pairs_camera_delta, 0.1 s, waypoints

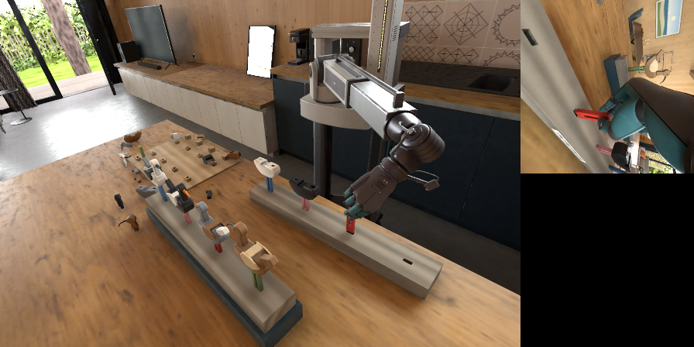R 237 100 731, -31 49 81, -65 52 -56, 5, tips 15 36 122, 23 57 122, 6 55 123, -8 29 68, -17 31 60. Base. Camera 1541, -11 -83 -54

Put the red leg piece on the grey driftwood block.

position x=+1 y=+5 z=+3 rotation rx=+0.5 ry=+0.0 rz=-0.2 grip=-5 thumb thumb_x=+0 thumb_y=+7 thumb_z=-2 index index_x=+0 index_y=-2 index_z=+0 middle middle_x=+0 middle_y=-5 middle_z=-3 ring ring_x=+0 ring_y=+0 ring_z=-2 little little_x=+1 little_y=+0 little_z=+1 | base forward=+0 left=+0 turn_left=+0.0
